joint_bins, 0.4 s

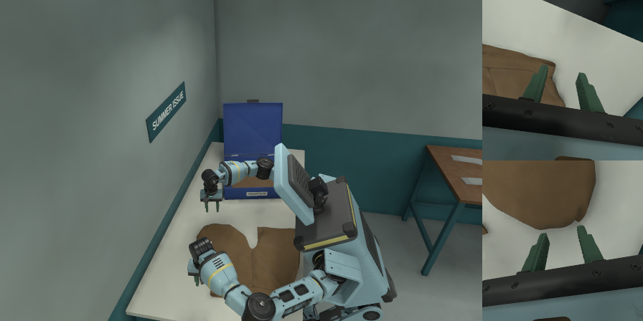R joints 133 20 -93 61 -80 96 -59, 640 -159 163, -1 1 -100, 98 18 -1, 44. L joints 134 46 -92 89 -81 97 139, 565 281 164, 0 0 -100, 100 10 0, 44. Torso joints 343. Base. Camera 289 1038 1292, 14 -82 -55, -99 -17 1

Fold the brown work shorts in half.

120 123 125 114 123 121 127 95 118 124 126 136 122 117 137 102 128 128 128 128
